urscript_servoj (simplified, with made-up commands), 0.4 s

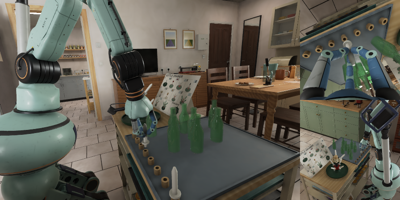R joints 63 31 118 45 36 -126, 226 -356 104, 24 13 -96, 88 40 28, 8, tips 0 -11 145, 10 5 146, -12 7 146. Torso joints 232. Base. Camera -53 -765 344, 59 77 -23, 78 -62 -6
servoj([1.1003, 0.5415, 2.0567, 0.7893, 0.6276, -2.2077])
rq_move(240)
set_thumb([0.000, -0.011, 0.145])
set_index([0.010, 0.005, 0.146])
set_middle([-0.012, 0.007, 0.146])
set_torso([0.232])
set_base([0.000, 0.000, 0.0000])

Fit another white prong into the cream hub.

servoj([1.0276, 0.3771, 2.0411, 0.6446, 0.7897, -1.8350])
rq_move(255)
set_thumb([0.000, 0.003, 0.138])
set_index([-0.010, -0.005, 0.134])
set_middle([0.008, -0.004, 0.133])
